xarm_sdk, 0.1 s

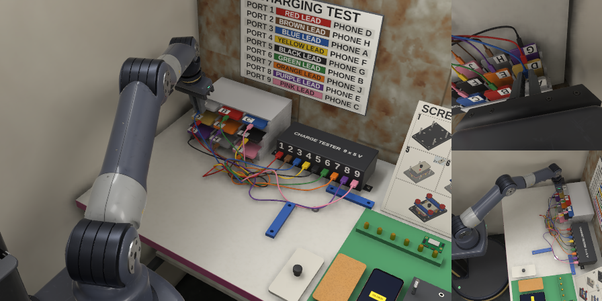R 710 266 111, 24 -1 -97, 0 100 -1, 11. Base. Camera -325 -537 980, 65 44 -62, 55 -83 -2
arm.set_servo_cartesian([709.8, 265.9, 110.8, -179.6, 13.8, 179.8])
arm.set_gripper_position(82)
base.move(0.0, 0.0, 0.0)

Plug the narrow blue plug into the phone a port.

arm.set_servo_cartesian([714.9, 265.0, 110.7, -180.0, 13.5, 179.7])
arm.set_gripper_position(40)
base.move(0.2, 0.0, 0.0)
